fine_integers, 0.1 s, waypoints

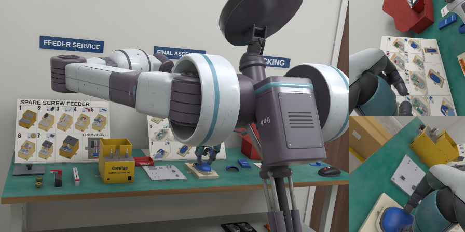R 636 -162 66, 21 -1 -98, 5 100 0, 10, tips 21 36 152, 23 80 155, 9 54 91. L 785 -15 277, 41 12 -91, -32 95 -2, 3, tips 24 -42 133, 26 -75 135, 9 -54 92. Base. Camera -741 604 563, 90 -39 -19, -38 -92 9
63558,-16166,6556,781,29336,-139,1048,2058,3641,15248,2334,8014,15454,874,5444,9135,78498,-1470,27691,-4424,26712,746,292,2376,-4152,13333,2649,-7532,13538,895,-5435,9227,0,0,0

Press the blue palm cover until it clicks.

63612,-16221,5989,751,29412,-63,0,2192,4093,15164,2420,7585,15342,876,5409,8600,78653,-1520,27530,-4426,26729,752,307,2383,-4101,13330,2635,-7529,13530,893,-5460,9115,8,-68,1
